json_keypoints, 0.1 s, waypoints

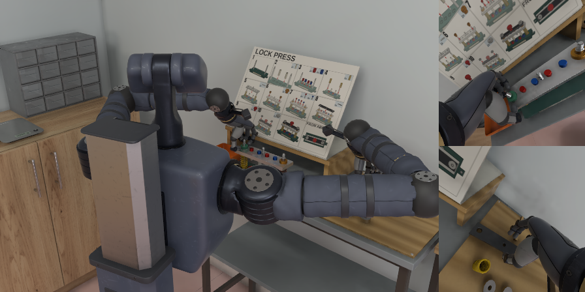R 510 -369 871, 0 0 -100, 96 -30 0, 44, tips 15 17 124, 24 76 125, 6 76 125, -10 42 61, -22 40 55. L 530 29 892, 0 0 -100, -96 29 0, 23, tips 17 -21 106, 17 -73 107, 6 -43 74, -10 -40 66, -21 -39 60. Base. Camera -777 -562 1561, 81 42 -42, 46 -89 -1
{"right": {"points": [510.1, -369.6, 990.9, 479.9, -359.7, 870.9, 540.9, -378.7, 870.9], "thumb": [15.1, 17.1, 124.0], "index": [24.4, 75.8, 125.3], "middle": [6.4, 76.2, 125.3], "ring": [-9.9, 41.6, 60.8], "little": [-21.6, 39.7, 55.3]}, "left": {"points": [529.6, 28.3, 1011.7, 509.6, 35.0, 891.6, 550.4, 22.4, 891.8], "thumb": [16.8, -20.6, 106.1], "index": [17.0, -73.2, 107.1], "middle": [5.9, -43.4, 74.5], "ring": [-9.8, -40.2, 66.3], "little": [-21.3, -38.9, 59.7]}, "base": [0.0, 0.0, 0.000]}

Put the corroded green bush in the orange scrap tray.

{"right": {"points": [509.5, -369.9, 1002.0, 479.0, -359.6, 882.0, 540.9, -378.7, 882.1], "thumb": [15.2, 17.4, 124.0], "index": [23.4, 75.8, 125.3], "middle": [6.9, 75.8, 125.2], "ring": [-9.9, 40.2, 64.2], "little": [-21.0, 39.4, 57.2]}, "left": {"points": [530.3, 28.9, 1011.5, 510.2, 34.7, 891.5, 550.2, 22.3, 891.5], "thumb": [16.9, -20.6, 106.1], "index": [16.3, -73.4, 107.9], "middle": [5.9, -43.4, 75.0], "ring": [-9.9, -40.2, 66.7], "little": [-20.5, -38.9, 59.4]}, "base": [0.1, 0.0, 0.000]}
